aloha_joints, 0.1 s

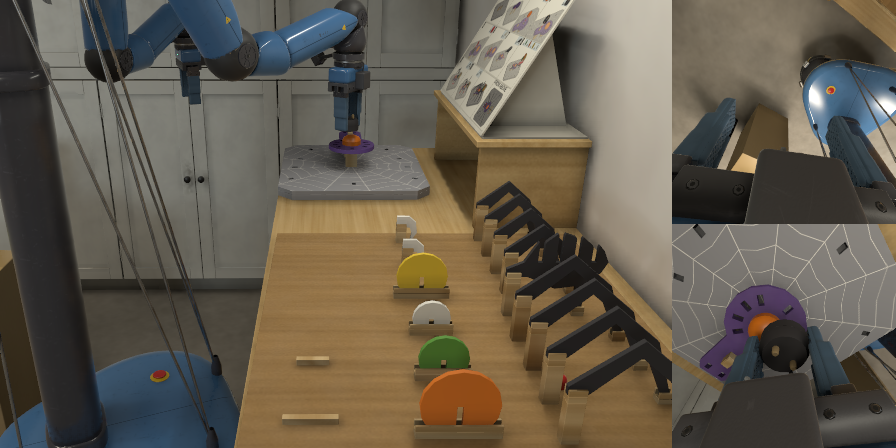R joints -24 24 80 0 -105 77, 532 -12 128, -1 -1 -100, -79 -61 1, 47. L joints 47 -10 123 0 -112 -47, 270 420 126, 0 1 -100, 0 -100 -1, 94. Torso joints 760. Base. Camera -43 -1306 470, 36 85 -38, 92 -39 1
[0.819, -0.183, 2.150, -0.003, -1.960, -0.822, 1.00, -0.424, 0.418, 1.405, -0.001, -1.834, 1.340, 0.50, 0.760, 0.000, 0.000, 0.000]

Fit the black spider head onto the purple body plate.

[0.820, -0.183, 2.150, -0.002, -1.961, -0.822, 1.00, -0.485, 0.552, 1.192, 0.000, -1.747, 1.436, 0.39, 0.760, 0.000, 0.000, 0.000]
